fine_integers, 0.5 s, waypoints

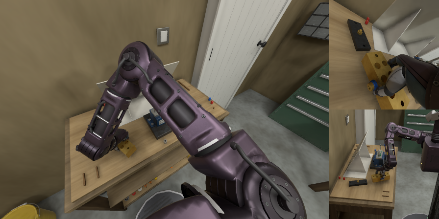R 432 4 55, 0 0 -100, 79 -62 0, 56, tips 12 6 105, 19 80 107, 5 68 106, -8 36 47, -18 35 43. Base. Head -32 47. Camera 121 -43 539, 58 -36 -73, -53 -85 0
43192,440,5485,28245,13721,29,5601,1240,571,10469,1850,8032,10669,525,6832,10568,-810,3568,4735,-1830,3512,4297,0,0,0,-5583,8195

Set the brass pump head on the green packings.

43432,-1873,9269,27292,15568,-9,4104,1570,4321,9578,1905,6550,10845,425,4936,9970,-820,3489,4790,-1806,3519,4306,0,1,3,-5585,8194
